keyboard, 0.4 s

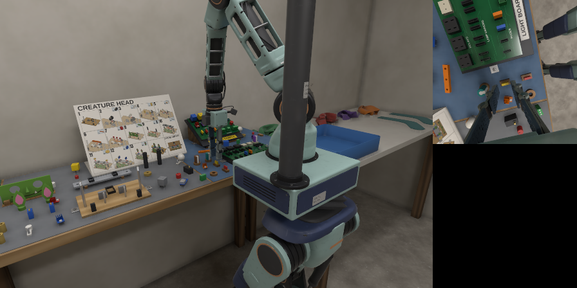R -14 390 1013, 0 100 0, 55 0 -83, 33. Base. Camera 448, -1 33 94, 100 3 0

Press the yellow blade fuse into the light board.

> f4
